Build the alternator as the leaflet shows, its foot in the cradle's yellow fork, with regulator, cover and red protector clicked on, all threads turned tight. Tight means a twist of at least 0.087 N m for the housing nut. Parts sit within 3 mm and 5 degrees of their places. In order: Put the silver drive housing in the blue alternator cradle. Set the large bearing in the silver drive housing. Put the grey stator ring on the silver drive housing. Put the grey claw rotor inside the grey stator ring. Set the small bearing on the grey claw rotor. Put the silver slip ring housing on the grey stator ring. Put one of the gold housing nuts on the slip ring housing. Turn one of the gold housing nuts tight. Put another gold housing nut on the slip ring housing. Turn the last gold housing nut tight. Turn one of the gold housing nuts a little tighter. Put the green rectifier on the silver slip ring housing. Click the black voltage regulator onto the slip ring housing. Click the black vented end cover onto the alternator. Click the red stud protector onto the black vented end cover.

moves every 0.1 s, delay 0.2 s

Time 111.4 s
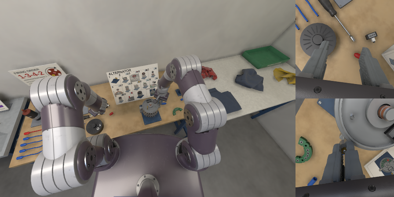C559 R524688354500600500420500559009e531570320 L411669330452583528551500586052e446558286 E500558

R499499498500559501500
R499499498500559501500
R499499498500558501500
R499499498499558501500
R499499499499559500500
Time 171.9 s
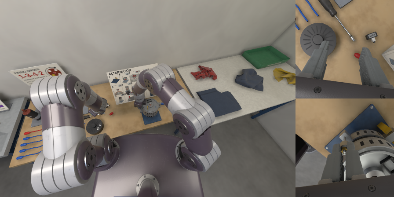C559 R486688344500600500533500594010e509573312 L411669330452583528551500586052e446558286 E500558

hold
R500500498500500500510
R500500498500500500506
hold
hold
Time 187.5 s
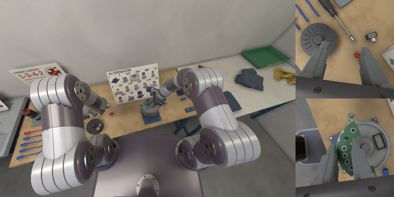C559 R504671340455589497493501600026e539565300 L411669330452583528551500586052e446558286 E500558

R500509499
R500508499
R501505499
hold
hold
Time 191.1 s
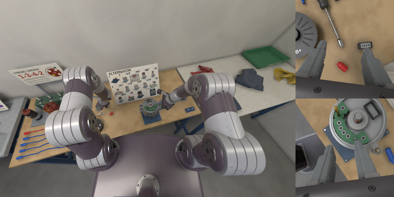C559 R519675338453588510519499598034e546565296 L407689349451586513526500597059e442574312 E500558

R538497496500518501500 L496532530500488497503
R539497495500518501500 L497526525500491498500
R539497495500518501500 L498518518500493499500
R539496495501518501500 L499508509
R540496495501518500500
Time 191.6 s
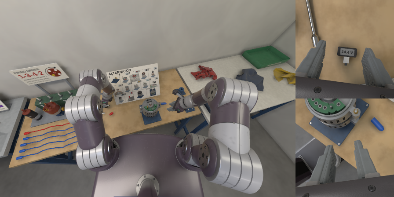C559 R540673336456586526550500586034e554563288 L405705364454589501505501600062e439593328 E500558

R540496495501518500500e506498493 Le499498503
R540496495501518501500
R540496496501518501500
R540496496501518501500
R540496495501518500500
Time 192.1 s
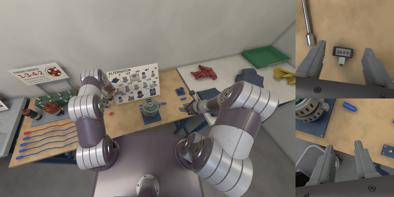C559 R562670334466584542578500563034e562561282 L404706366454589501503501600062e438595331 E500558

R540496495501518500500
R535496495501516500500
R528497496501513500500
R517498498500508500500
hold
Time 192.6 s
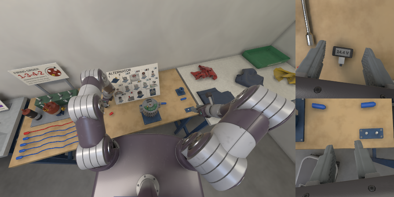C559 R581668332479583552593500537034e566561278 L404706366454589501503501600062e438595331 E500558

Re521487517
hold
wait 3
R499500499
hold
hold
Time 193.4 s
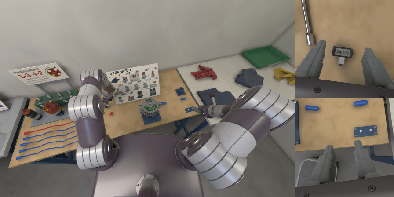C559 R583668332481583552594500535034e567561278 L404706366454589501503501600062e438595331 E500558

hold
L497511499501499500500
L495523499501498500500
L495526499
L498521499
R500499499 L500512499500500500500
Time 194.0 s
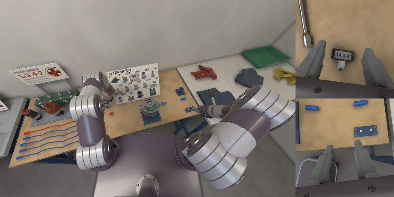C559 R582668332481583552594500535034e567561278 L403714366454589500501500600062e437602332 E500558

hold
hold
L500499498500500500460
L500499499500500500460
L500499499500500500460
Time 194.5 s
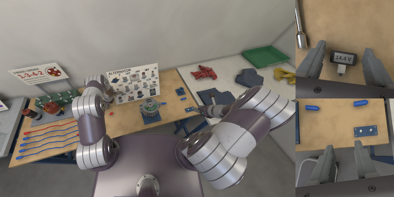C559 R582668332481583552594500535034e566561278 L403717366454589500501500600045e437605333 E500558

L500499499500500500490
L500499499500500500490
L500499499500500500490
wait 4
L501486499501501500500
L504471499501502500500
L509458499500504499500
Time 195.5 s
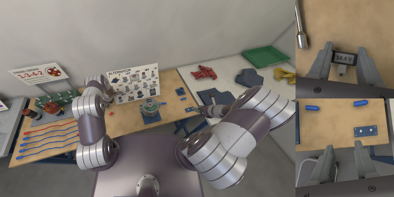C559 R582668332481583552594500535034e567561278 L403717365454589500501500600041e437605333 E500558

L514451499499506500500
L516447499499507500500
L518448499499508500500
L523451499500510500500
L529455498500512500500
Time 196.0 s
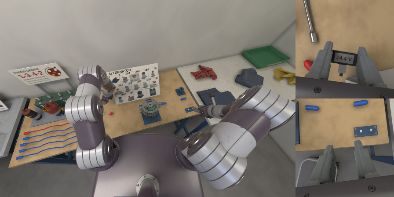C559 R582668332481583552594500535034e567561278 L408696365454589505510500600041e441585328 E500558

L537463497499515499500
L543472497499517499500
L547483497500518500500
L549491497500519500500
L550496497499519499500
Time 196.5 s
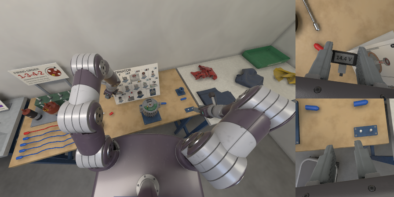C559 R582668333481583552594500535034e566561279 L425674365457589516534500594041e451565318 E500558

L550499496499519499500
L551500496500519499500
L552500496500519499500
L552500495500519499500
L553500495500519499500
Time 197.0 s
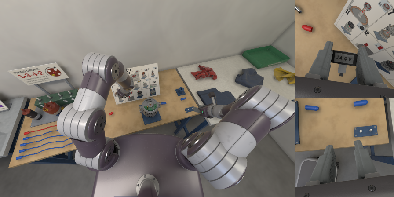C559 R582668333481583552594500535034e566561278 L452672364464589529564500577041e465562312 E500558

L554499496500519499500
L554499496500519499500
L554500496500519499500
L552500496500519499500
L545502496500516499500
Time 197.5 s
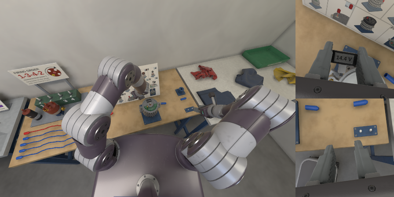C559 R582668333481583552594500535034e566561279 L480672363476589539586500551041e477562308 E500558

L535505496499513499500
L519504497
L506500499
hold
L499499499501501500500
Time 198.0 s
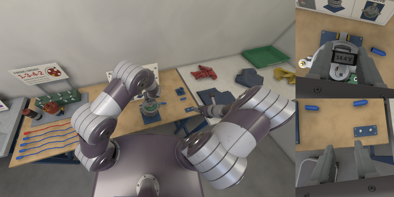C559 R582668333480583552594500535034e566561279 L501674361487589543596501528041e486565306 E500558

hold
L499499499500500500500
hold
hold
hold
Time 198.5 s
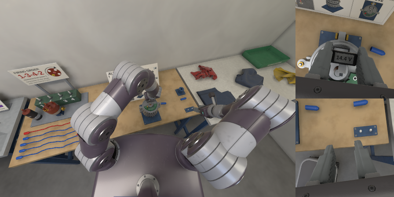C559 R582668333480583552594500535034e566561279 L501674361488589544596500527041e486565306 E500558

hold
hold
L498499499
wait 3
L497505502
L495510505500499500500
L496512504
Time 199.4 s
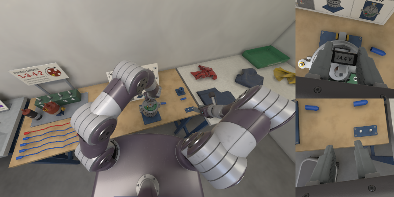C559 R582668333480583552594500535034e566561279 L501674361487589544596500527041e486565306 E500558

L498510501
L499508497
L499506496
L499506497
L499507498
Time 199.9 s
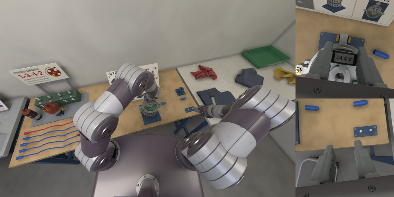C559 R582668333480583552594500535034e566561278 L500680363487589543596501528041e487569308 E500558

hold
hold
L499500499
hold
hold
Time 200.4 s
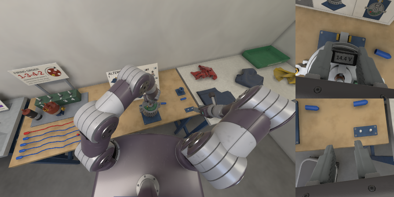C559 R582668333480583552594500535034e566561279 L500682362487589543596500528041e487571309 E500558

L499504499
L499508499
L499512499
L499515499
L499516499
L499515499
hold
